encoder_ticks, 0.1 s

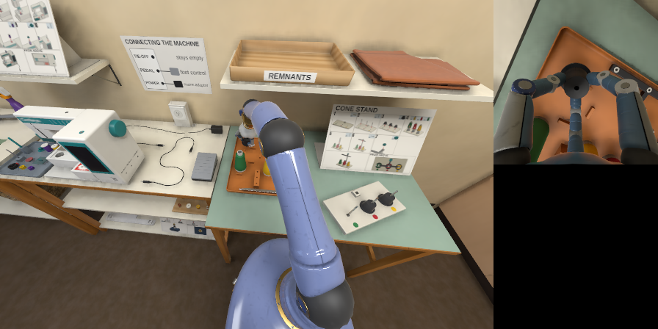R joints -28 46 -12 71 11 42 104, 682 232 870, 35 11 -93, 4 -99 -11, 32, tips 0 -24 146, 22 13 146, -19 11 146. Torso joints 449. Base. Camera 17 160 1469, 64 7 -77, 11 -99 0
1733,2574,1915,2858,2170,2525,3226,32,0,-24,146,22,13,146,-19,11,146,449,0,0,2048

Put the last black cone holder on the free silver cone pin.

1720,2454,1903,3034,2160,2442,3208,17,0,-15,143,10,6,141,-9,5,141,449,0,0,2048
